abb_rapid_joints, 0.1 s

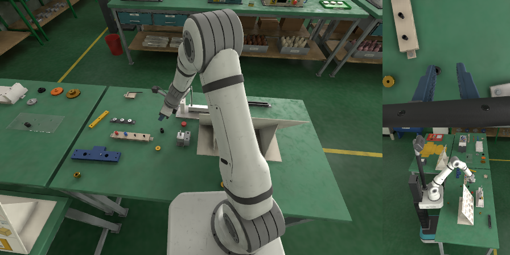R joints -20 38 110 59 27 73, 560 278 111, 12 45 -88, 97 -26 1, 29. Torso joints 591. Base. Head -2 53. Camera -3 148 764, 60 -2 -80, -4 -100 0
MoveAbsJ [-20.4,38.3,109.9,58.8,26.5,72.7], vmax, fine, tool0;
g_MoveTo 28.6;
Set_torso [591.2];
Set_base [0.0,0.0,0.0];
Set_head [-2.0,53.4];

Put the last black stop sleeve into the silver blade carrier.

MoveAbsJ [-22.5,37.9,114.5,68.8,21.7,67.3], vmax, fine, tool0;
Set_base [0.2,0.0,0.0];
Set_head [-1.9,53.4];
